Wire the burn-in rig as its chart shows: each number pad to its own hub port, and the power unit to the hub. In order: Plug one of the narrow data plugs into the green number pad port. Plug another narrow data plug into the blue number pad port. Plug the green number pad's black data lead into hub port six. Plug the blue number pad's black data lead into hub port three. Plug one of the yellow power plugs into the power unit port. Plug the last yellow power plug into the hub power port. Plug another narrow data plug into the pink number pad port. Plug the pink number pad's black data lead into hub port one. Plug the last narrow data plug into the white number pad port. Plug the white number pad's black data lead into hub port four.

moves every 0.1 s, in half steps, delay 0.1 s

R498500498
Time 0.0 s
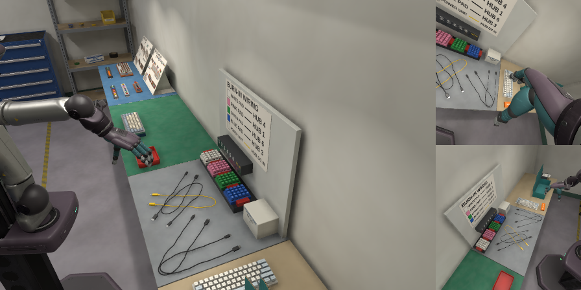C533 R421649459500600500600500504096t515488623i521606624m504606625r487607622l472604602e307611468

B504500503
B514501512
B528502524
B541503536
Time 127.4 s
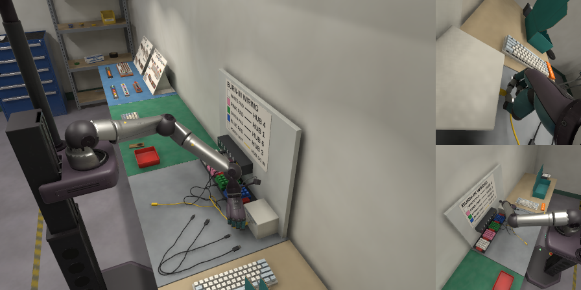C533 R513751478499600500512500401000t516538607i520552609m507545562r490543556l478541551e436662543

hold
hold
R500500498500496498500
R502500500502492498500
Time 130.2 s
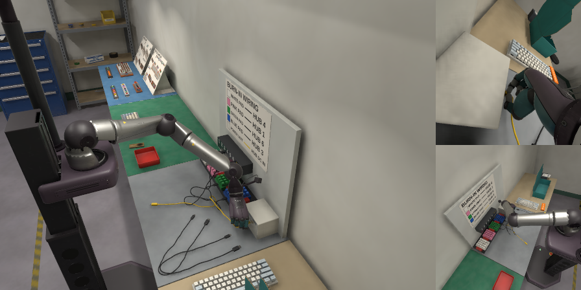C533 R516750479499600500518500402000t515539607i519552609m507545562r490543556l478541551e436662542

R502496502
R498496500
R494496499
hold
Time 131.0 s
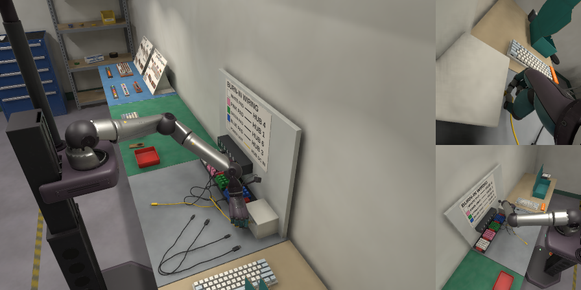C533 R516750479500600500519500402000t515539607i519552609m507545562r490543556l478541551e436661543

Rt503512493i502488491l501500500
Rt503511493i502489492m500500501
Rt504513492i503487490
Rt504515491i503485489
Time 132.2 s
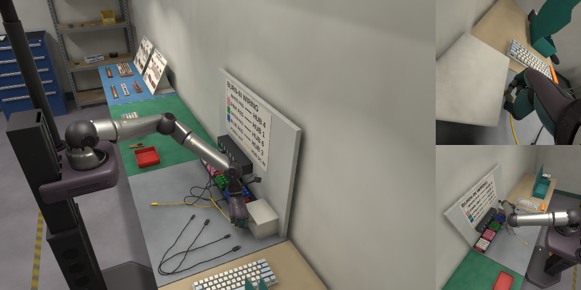C533 R516750479500600500519500402000t515539607i519552609m507545563r490544555l478542550e436661543

Rt502497499i499507498m500497507r500499505l501498507
Rt502491500i498513499m500498509r500498506l500498505
Rt502489501i498514500l500499503
R500500498i499509501m499501504r500500502l500500502
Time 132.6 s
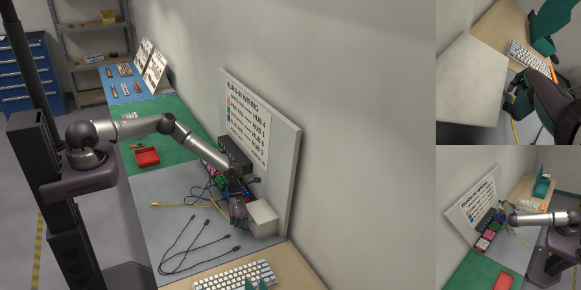C533 R515750479500600500518500402003t517534606i518560607m507543571r490541561l478540556e436661543

Rt500497500i500503500m499501503r500500502
Ri500499500r500500502l500500502
R498492498i500499500m500500501e496504503
R496476497r500500502l500500501
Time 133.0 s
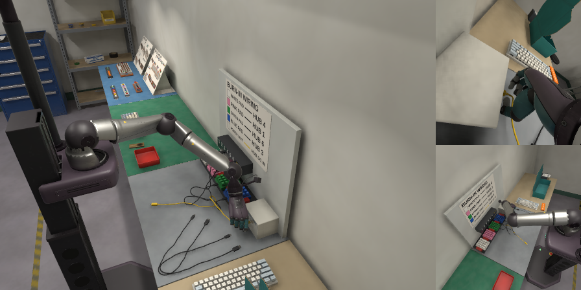C533 R515750479500600500518500402011t517529606i518566608m506544574r490541564l478540558e436661543

R484460498
R462448501l501500501
R435450509500494498500r500499501
R410458518500482498500
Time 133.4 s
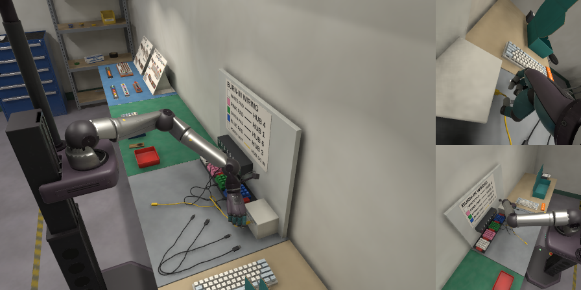C533 R513745479500600500519500402011t517528606i518565608m506543574r490541565l478540559e434658545

R400470525502466498500
R403480529502450498500
R415488525501442496500e478374517
R428496520501444496500
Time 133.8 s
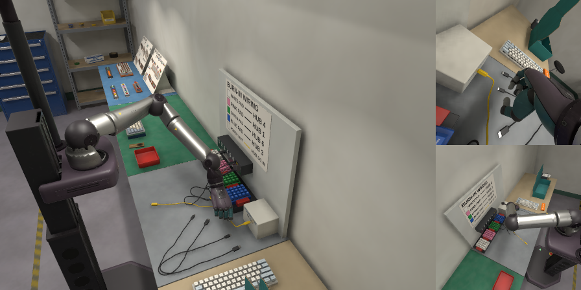C533 R497739484502600501538501408011t517529606i518565608m506543574r490540566l479539560e426644556

R437500512502450498500
R443498512500450498500e595312334
R446494517502444498500e596336296
R449490529503436496500e575384303
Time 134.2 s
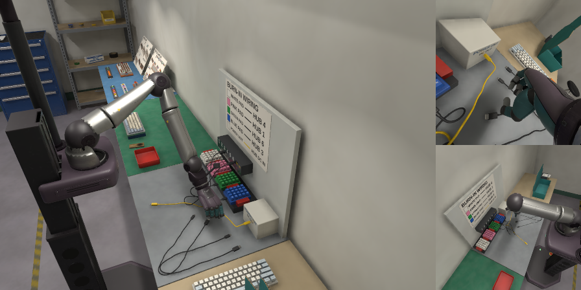C533 R486739486502600502563500423011t517529606i518565608m506543574r490540566l479539560e433617544

R450492537507430493500e553430334
R448494537507428495500e539462364
R446498533510430497500e532482379
R443500530510430497500e528494391
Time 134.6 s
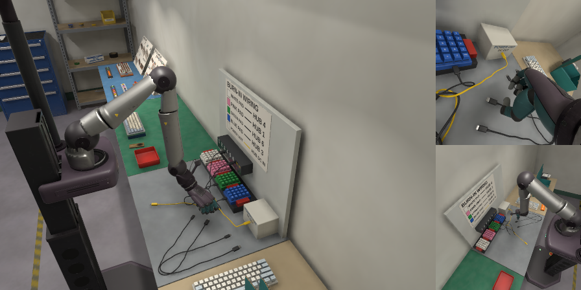C533 R479738491503600505586500448011t517529606i518565608m506543574r490540566l479539560e443601515

R443504526510430499500e524504406
R443504526508430499500e520510421
R443506528508430501500
R441506526508432501500
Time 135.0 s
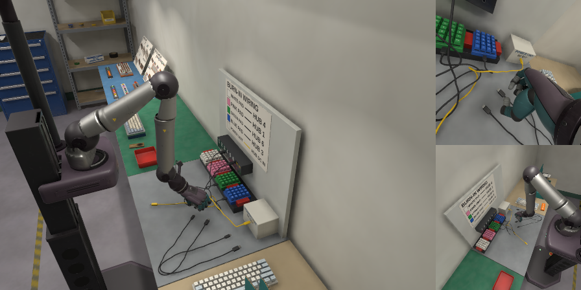C533 R469738497501599510600499491011t517529606i518565608m506543574r490540566l479539560e447600499

R443508526506432503500
R441508524506432503500
R443510524506430503500
R441510524506430503500
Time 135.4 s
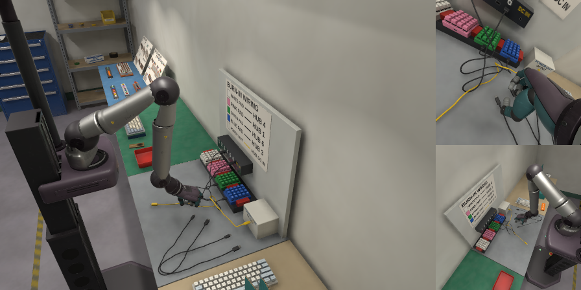C533 R460739502496599513595499530011t517529606i518565608m506543574r490540566l479539560e448601490

R443512524504430503500
R441512524505430505500
R439514526503430506500
R437512528503432506500
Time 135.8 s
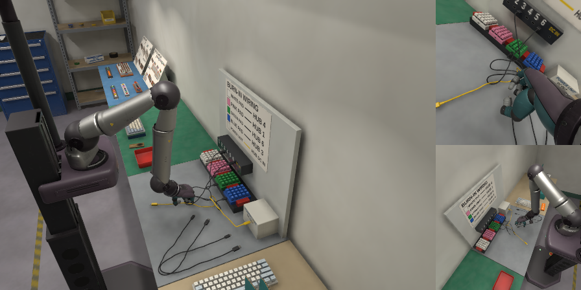C533 R450740507489598514576499565011t517529606i518565608m506543574r490540566l479539560e449603486

R437514528503432506500
R435514531503432506500
R432516533503430506500
R428518536503432506500
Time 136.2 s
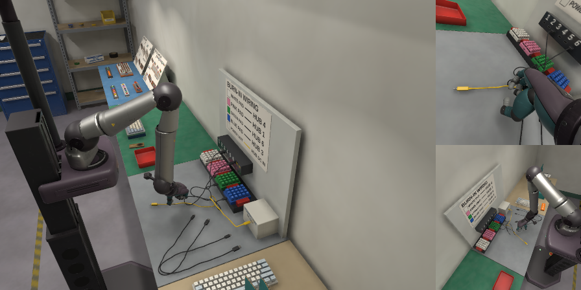C533 R440742512482598509545500589011t517529606i518565608m506543574r490540566l479539560e450606488

R424524538501432506500
R425530540501440506500
R426538538501454504500
R436542533501472504500
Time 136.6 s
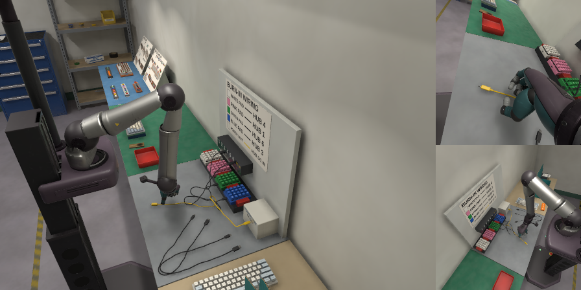C533 R429746517477597503513500599011t517529606i518565608m506543574r490540566l479539560e452610497

R453542522
R473534512
R487522506
hold
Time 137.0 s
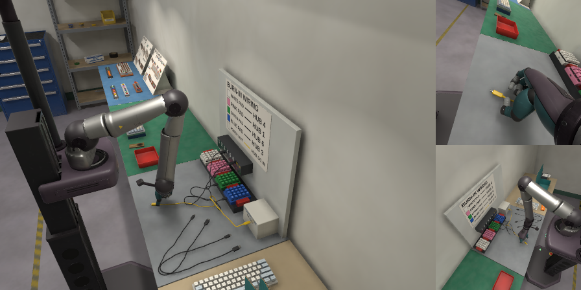C533 R421753522475597500500500600011t517529606i518565608m506543574r490540566l479539560e454618502

hold
hold
R500498498
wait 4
R498510500t500502499i500498499
R498522500t501506498i501495498m500500498r500501498l500500498
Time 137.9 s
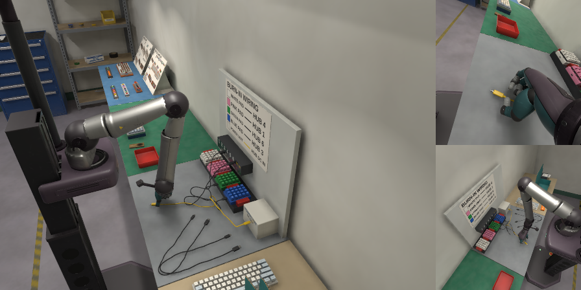C533 R420754522475597500500500600011t517529606i518565608m506543574r490540566l479539560e454619502

R498532500t500503499i500497499m501500500r500500499l500499500
R498532498500500498500t501506498i501494498m500500498r500501498l500500498
R498526498t500498501i500501501m500500502r500500501l500500501
R498518498l500500501
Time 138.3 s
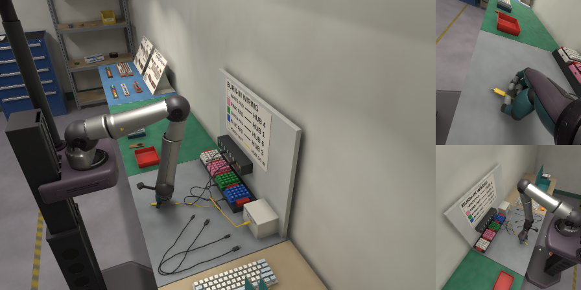C533 R420758522475597500500500600004t518533605i518561606m507543573r490540565l479539559e455624502

Rt499495503m500500502
hold
Rt498494504
Rt498493505
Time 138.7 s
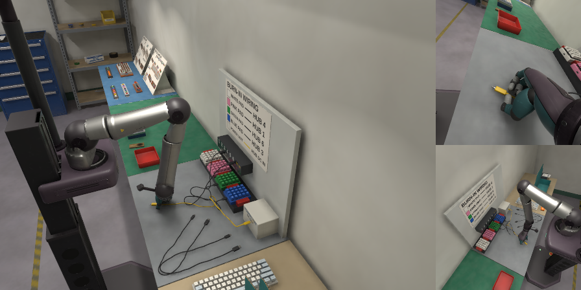C533 R420759522476597500500500600004t519534603i518563607m506543575r490540566l479539560e455625502

Rt497493505
Rt500499501
Rt500500501
R500502498t500501501
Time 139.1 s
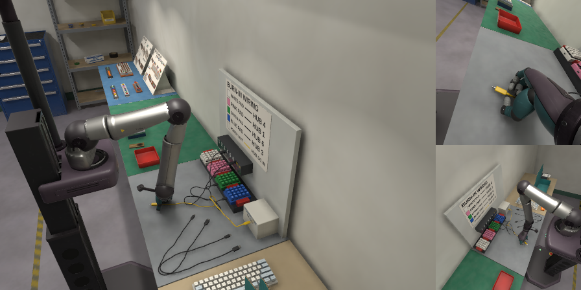C533 R420760522476597500500500600009t517529606i518563607m506543575r490540566l479539560e456626502

Ri500499501
Rt500505500i500496500
Ri500495500
Ri500495500
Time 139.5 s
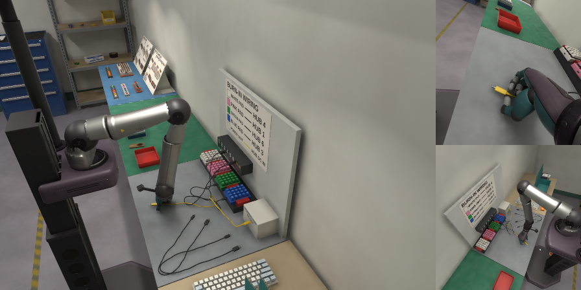C533 R420760522476597500500500600007t518530606i518562608m506543574r490540566l479539560e456626502

Ri501495500
Rt500503500i501495500
Rt500498500i501495500
Ri500495500
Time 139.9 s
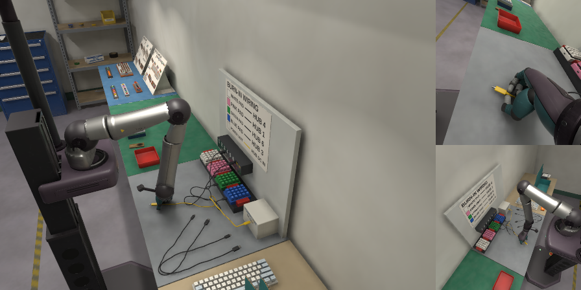C533 R420760522476597500500500600001t518534606i519556608m506543574r490540566l479539560e456626502

Rt500503498i500497498m500500499
Rt501512495i502491494m500500497r500500497l500500498
Rt502519491i503486490l501500497
Rm500500497
